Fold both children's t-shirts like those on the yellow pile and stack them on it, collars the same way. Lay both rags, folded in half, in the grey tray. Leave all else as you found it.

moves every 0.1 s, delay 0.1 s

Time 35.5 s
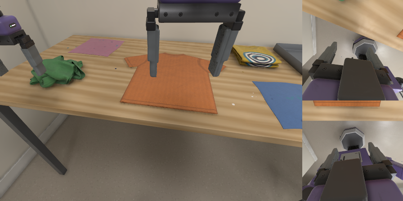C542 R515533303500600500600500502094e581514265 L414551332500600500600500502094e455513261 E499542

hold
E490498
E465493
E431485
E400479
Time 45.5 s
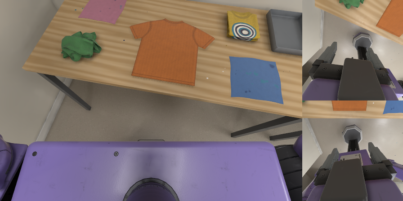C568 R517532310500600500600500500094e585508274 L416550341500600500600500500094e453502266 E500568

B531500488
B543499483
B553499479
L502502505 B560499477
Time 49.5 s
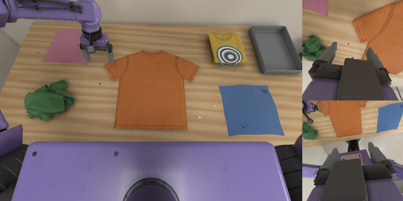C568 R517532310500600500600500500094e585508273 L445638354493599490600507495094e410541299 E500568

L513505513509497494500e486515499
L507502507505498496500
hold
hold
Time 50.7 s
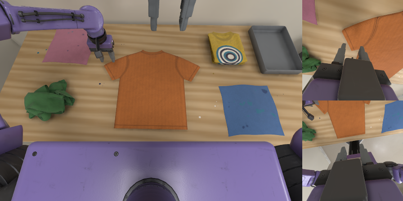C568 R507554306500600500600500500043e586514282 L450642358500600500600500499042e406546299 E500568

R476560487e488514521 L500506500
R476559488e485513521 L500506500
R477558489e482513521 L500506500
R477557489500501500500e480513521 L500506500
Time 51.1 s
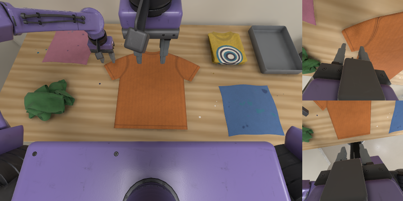C568 R499574302500600500600500500043e581518289 L450644359500600500600500499042e406547300 E500568

R478556488e478514520 L500506500
R478555488e476515519 L500506500
R479554489e475516518 L500506500
R479553489500500501500e474516517 L500506500
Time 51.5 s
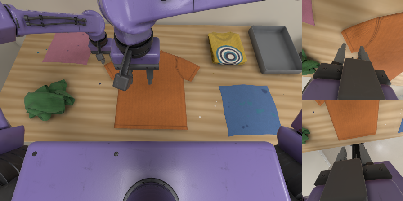C568 R493590299501600500600499499043e575521293 L450646359500600500600500499042e407548301 E500568

R480551490e473516516 L500506500
R481550490e472517515 L500506500
R481549491e471518513 L500506499
R482548491e470519512 L500506499
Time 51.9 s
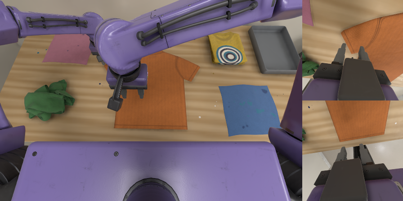C568 R486609295500600500600500499043e564528300 L450648359500600500600500499042e407550301 E500568

R482547491e470519510 L500506500
R483546491e470520509 L500506500
R483545491e470521508 L500506500
R484544491e471521506 L500506500
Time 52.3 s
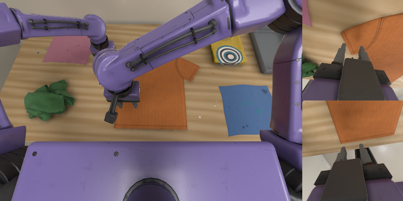C568 R480624292500600500600500499043e554534303 L450650359500600500600500499042e407551302 E500568

R484543492e471522505 L500506500
R485542492e472521503 L500506500
R485540492e474523503 L500506500
R486539492e474523501 L500506500
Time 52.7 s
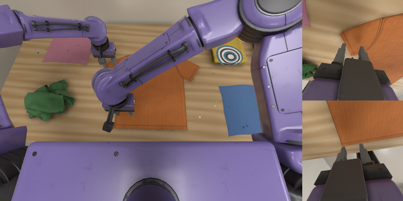C568 R475638289500600500600500499043e545541304 L450652359500600500600500499042e408552302 E500568

R486538492e476524501 L500506500
R486537492e477524500 L500506500
R488535493e481527501 L500506500
R491525495e488521501
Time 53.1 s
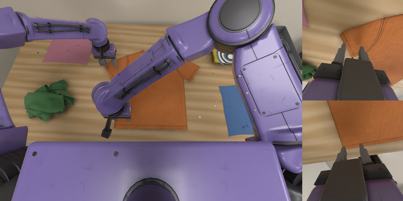C568 R471649287500600500600500499043e539547304 L450654359500600500600500499042e408552302 E500568

Re495512501
hold
L501500499
hold
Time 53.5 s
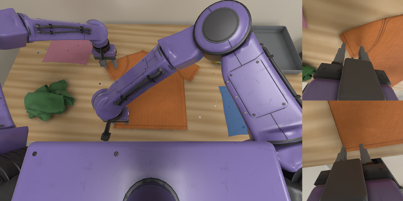C568 R469655286500600500600500499043e535553305 L449655359500600500600500499042e408553303 E500568

hold
R499506500e501512503 L501506500
R497512500e502521505 L501512500
R496516500e501526505 L502516500
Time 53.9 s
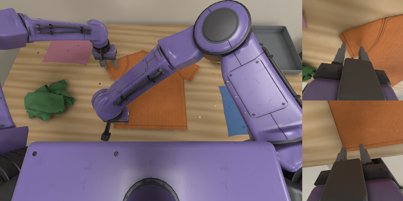C568 R469655286500600500600500499043e536553305 L450655359500600500600500499042e408553303 E500568

R497515500e501524504 L501515500
R498513500e501521503 L501513500
R499510500e503517503 L500510500
R500507499e503511502 L500507500
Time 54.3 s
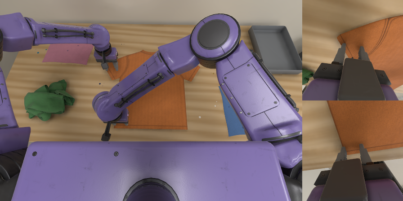C568 R467661286500600500600500499043e536563306 L450661358500600500600500499042e410556304 E500568

R500505500 L500505500
hold
hold
hold
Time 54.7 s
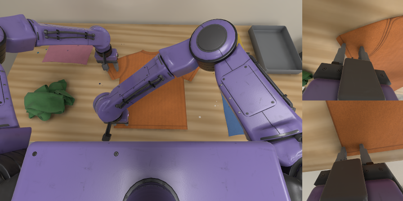C568 R467662286500600500600500499043e536564307 L450662359500600500600500499042e410557305 E500568

R500501500500500500495 L500502500500500500495
hold
L500502500500500500495
L500502500500500500495
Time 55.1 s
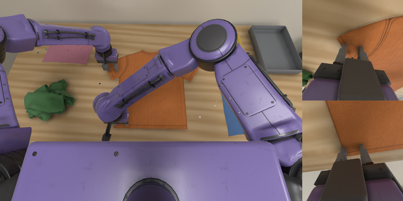C568 R467662286500600500600500499043e536564307 L450662359500600500600500499036e410557305 E500568

R500501500500501500495 L500502500500500500495
L500502500500500500495
R500501500500500500495 L500502500500500500495
L500502500500500500495
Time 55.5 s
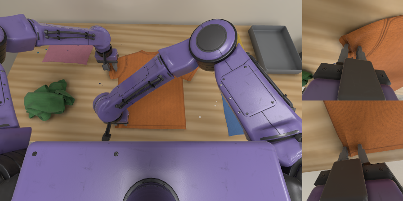C568 R467662286500600500600500499028e536564307 L450662359500600500600500499026e410557305 E500568

R500501500500500500495 L499502499500500500495
L499502499499500500495
R500501500499500500495 L499502500499500500495
L500502500499500500495
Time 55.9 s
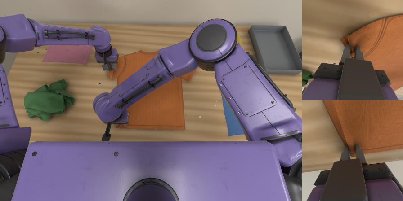C568 R467662286500600500600500499018e536563307 L450662359500600500600500498016e410557305 E500568

R500501500500500500495 L500502500500500500495
L500502500500500500496
R500501500500500500496 L499502500500500500497
L499502500500500500497
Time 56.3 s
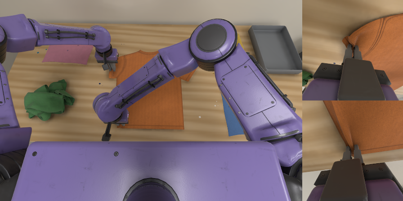C568 R467662286500600500600500499009e536563307 L450662359500600500600500498008e410557305 E500568

R500501500500500500497
L500502500500499500497
R500501500500500500497
hold
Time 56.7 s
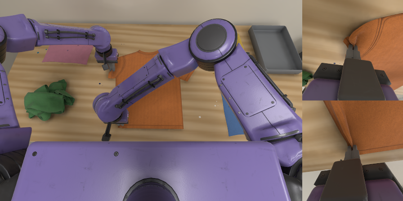C568 R467662286500600500600500499003e536563307 L450662359500600500600500499003e410557305 E500568

L499502500500500500504
R500501500500500500504
hold
hold
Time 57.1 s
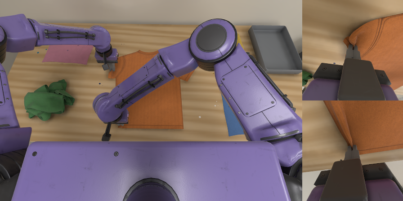C568 R467662286500600500600500499004e536563307 L450662359500600500600500499003e410557305 E500568

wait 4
R501498500499500501500 L501495499
R501495500499500503500 L502488499500500501500
R501492500500500504500 L504482500500500502500
R501490499500500504500 L506478500
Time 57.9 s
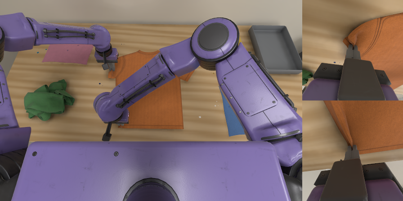C568 R468661286498600500600502499004e538562307 L451659358499600500600501499003e411554304 E500568

R502490500500500504500 L509478500500500502500
R502490500500500505500 L510478500500500502500
R503491500500500507500e517496505 L513479500500500504500
R504491500500500509500e524498507 L516479500500500505500
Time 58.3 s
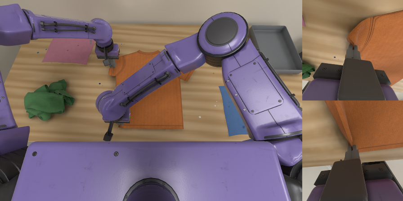C568 R468657286493600500600507499004e541560308 L454652359496600500600504499003e413550304 E500568

R506491500500500511500 L521478499500500506500e518488504
R507490500500500512500 L526477499500500506500
R507491500500500513500 L529478499500500506500
R507491500500500513500 L531480500500500506500
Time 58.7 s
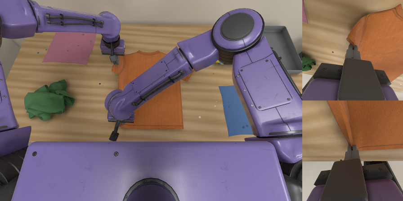C568 R470655286482598500598518499004e548560310 L460646358491600500600509499003e417547305 E500568

R507493500500500513500 L532484500500500506500
R508495499500500513500 L532489499500500506500
R508497499500500513500 L532495499500501506500
R507499499500500513500 L532499499500500506500e535505506
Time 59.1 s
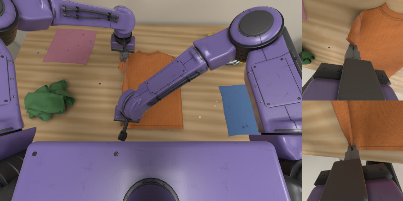C568 R472653286468595500595532499004e557560311 L470641358484599500599516499003e427544306 E500568

R507499499500500513500 L533503499500500506500e537510507
R507500499500500513500 L533506500500500507500e537513505
R507500499500500514500 L533509500500500507500
R507500500500500514500 L532510500500500506500
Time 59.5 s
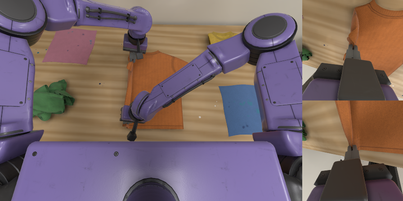C568 R475652286453588500588547499004e570565312 L482642358476597500597524499003e442547309 E500568

R506500500500500514500 L531512499500500506500
R506500500500500513500 L529512499501500506500
R505501500500500513500 L527514499501501506500
R505502500500500512500 L525515499501501505500
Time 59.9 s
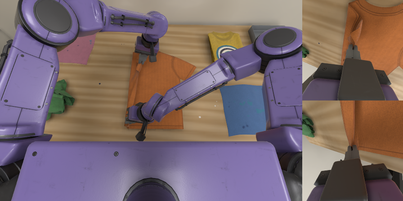C568 R476652286440580500580560499004e582573309 L491646358469595500595531499003e454552309 E500568

R505504500500500512500 L523518500500500504500
R504506500500501512500 L521520499500500504500
R504508499500500512500 L519523500500500504500
R504509499501500511500 L517523500501500504500
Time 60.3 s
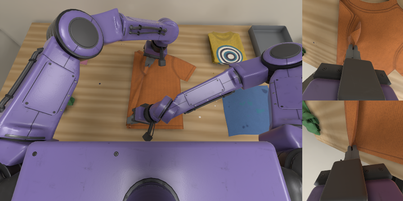C568 R478654286432573500573568499004e589579306 L497651358465594500594535499003e461559308 E500568

R503507500501500508500 L513517500
hold
hold
L500501500
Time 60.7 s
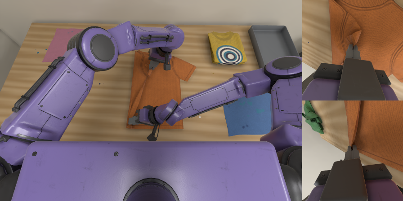C568 R479656286426567501567574499004e595587302 L501657358463593501593537499003e468567306 E500568

hold
hold
R500500499500500500533 L500500500500500500539
R500500499
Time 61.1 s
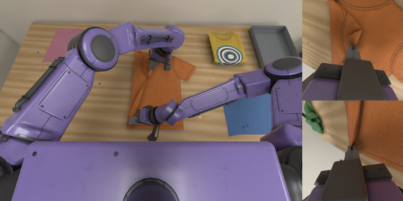C568 R479656286426567501567574499018e595587302 L501657358463593501593537499015e468567306 E500568

hold
hold
R504500500 L503499500e499504501
R510499500500500499500 L508498499500500498500e498506501
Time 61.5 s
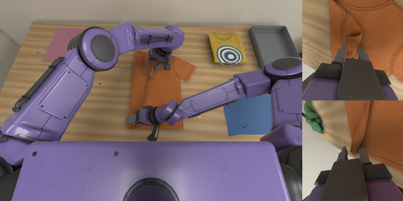C568 R479656286426567501567574499037e596587302 L501657358463593501593537499042e468567306 E500568

R516499500 L513497499499500497500
R519498500500500498500 L515496499500500496500
R521498499500500498500 L514495499500500496500
R523496499500500498500 L512492498500500496500
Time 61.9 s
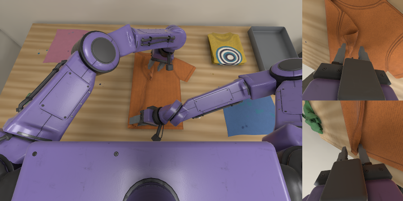C568 R484657286427568501568573499037e600585300 L506657358466594500594534499042e468570306 E500568

R524494500500500495500 L509489498500500495500
R524490501499500492500 L506487497500500494500e487485504
R525486502499500488500 L504483496500500493500e481482506
R526482504500500486500 L503478494500500492500
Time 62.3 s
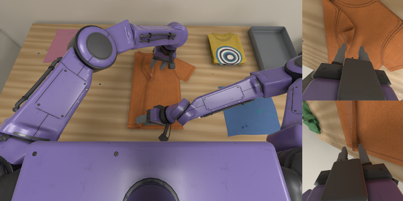C568 R492653286432573501573568499037e603576299 L508653357472596500596528499042e465565307 E500568

R528479506500500485500 L503475492500500491500
R530479507500500485500 L502474490500500491500
R533480509499500485500 L501475489499500492500
R537483511499500484500 L499475488499500493500
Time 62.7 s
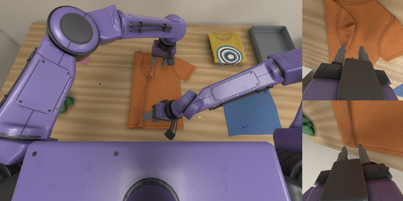C568 R500647288442582501582558499037e603562299 L509645355480598501598520499042e460558308 E500568

R542485516500500484500 L497476487499500493500
R548487520500500484500e504446475 L495477485500500493500
R553487526500500484500e512457470 L493477484500500494500
R556488529499500484500e518470468 L491478482500500494500
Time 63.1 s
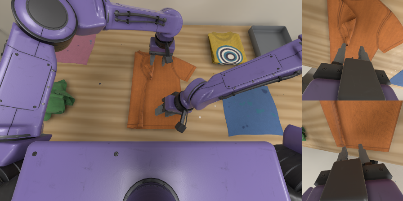C568 R516642294459591501591541499037e605540292 L508637350489599501599511499042e450547308 E500568

R555489533499500484500e520482471 L491479481499500494500
R553490535499500484500 L491481480499500494500
R548492537499499484500 L492483479499500494500
R541494537499499484500 L494486478499500494500
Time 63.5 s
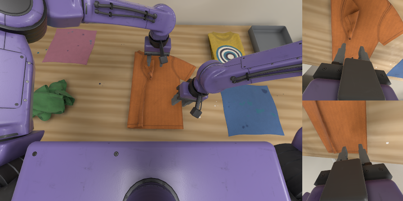C568 R531639303472596501596528498037e610536285 L505631344495600501600505499042e443541307 E500568

R534497538500500486500 L496490477499500495500
R527499539500500489500e493498506 L498493476
R522501540500500492500e495504508 L499494476
R519503540500500495500 L501496474
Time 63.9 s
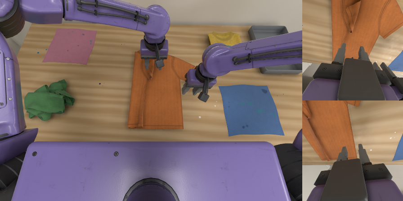C568 R543638317487599500599513499037e609534284 L504627336500600500600500499042e436535304 E500568

R517505541500500495500 L502496473500500500500
R516506542500500496500 L503497471
R513508544500500496500 L503496470
R512509546501500496500e487513519 L504497469
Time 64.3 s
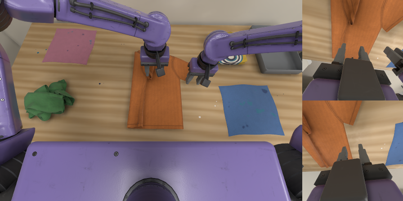C568 R548640331492600499600508499037e606536288 L505626327500600500600500499042e436531301 E500568

R511512547501500496500e484515522 L505497468
R510513549501500495500e482518523 L506498466
R508515550500500496500 L507499465
R505517551500500496500 L508499464
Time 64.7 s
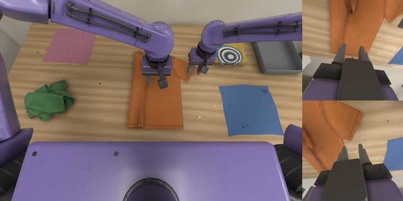C568 R551643344496600500600504499037e602540294 L506625318500600500600500499042e436528299 E500568

R503515543501500497500 L507500470e507492495
R501510527 L505499480
hold
R500501504
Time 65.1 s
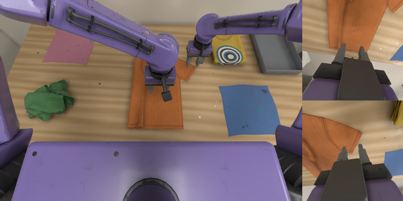C568 R552648356499600499600501499037e595546301 L508625309500600500600500499042e439524297 E500568

L500500499
hold
R500501500500500500504 L502502499500500500497
R500503500 L511511489
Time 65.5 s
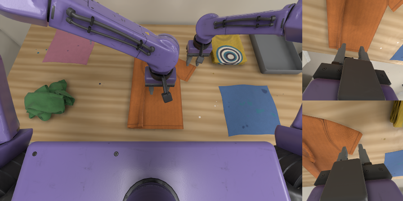C568 R552648357500600500600500499039e594547301 L509625308500600500600500499039e439525297 E500568

R501505500 L523522478
R501507500 L531530470
R502509500 L534533468e545513502
R501509500 L532533470e543515501
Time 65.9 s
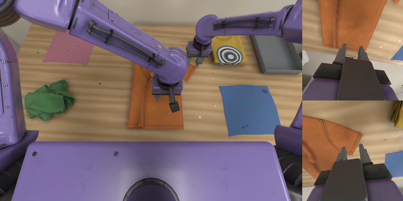C568 R552650357500600500600500499041e594548302 L517633301499600500600501499039e451527298 E500568

R501509500 L529532472e541517500
R500509500 L525530475e538516498
R500509500 L522529477e531520501
R500510500 L519528480e523524505
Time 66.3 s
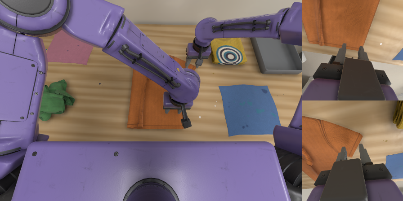C568 R553653357500600500600500499041e594549302 L525643292499600500600501499039e464532298 E500568

R500510500 L516526484e516528508
R500510500 L512525487e511529510
R500510500 L509524489e508530510
R500510500 L507524490e505530510
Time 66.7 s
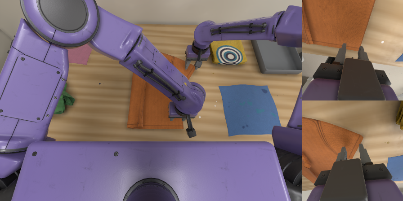C568 R553656357500600500600500499041e593551303 L530652288500600500600500499039e468541300 E500568

R500511499 L506523492e503531510
R500510500 L505520494e502527508
R500509500 L503517496e502523506
R500509500 L502514498e500518505
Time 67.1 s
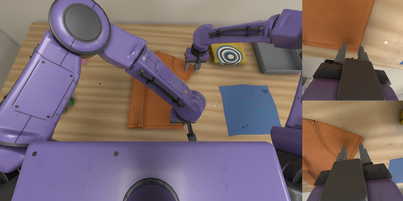C568 R553659357500600500600500499041e592553304 L532659285500600500600500499039e469550303 E500568

R500508499 L501511499e498516505
R500507499 L500509500e496515505
R499506500 L500506500e495514505
L500504500e497509503
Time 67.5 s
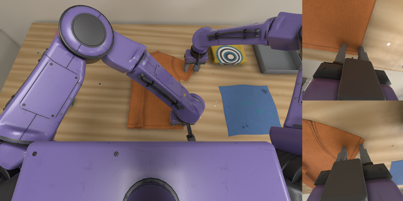C568 R553662357500600500600500499041e592554305 L532662285500600500600500499039e468556305 E500568

hold
R500502500
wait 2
R500502500500500500495 L500501500500500500495
hold
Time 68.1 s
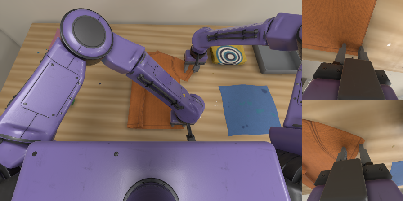C568 R553662357500600500600500499041e592555305 L532662285500600500600500499039e468557305 E500568

R500502500500500500495 L500501500500500500495
R500502500500500500495
R500502500499500500495 L500501500500500499495
R500502500499500500495
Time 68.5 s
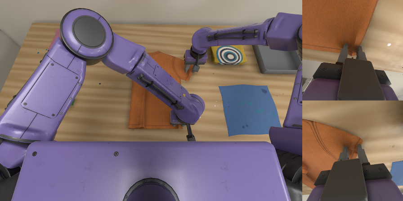C568 R552662357500600500600500499031e592555305 L532662285499600500600501499029e468557305 E500568

R500502500499500500495 L500501500500500500495
R500502500500500500495
R500502499500500500495 L500501500500500500495
R500502499500500500495
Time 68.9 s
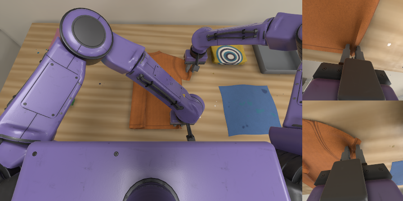C568 R552662358500600500600500499020e592555305 L532662285500600501600500499015e468556305 E500568

R500502499500500500495 L500501500499500500495
R501502500500500500495
R501502500500500500495 L500501500500500500497
R501502500500500500497
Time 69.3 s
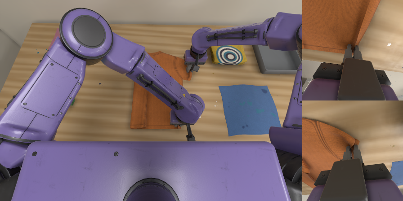C568 R552662357500600500600500499010e592555305 L532662285500600500600500499005e468557305 E500568

R500502500500500500497 L500502500500500500497
hold
R500502500499500500497
hold
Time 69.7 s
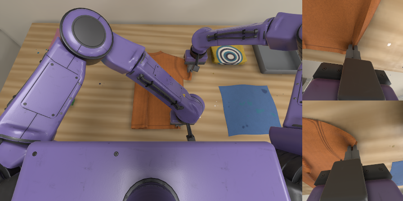C568 R552662358500600500600500499005e592555305 L532662285500600500600500499004e468557305 E500568

hold
R501502500500500500500 L500501500500500500504
hold
R501502500500500500504
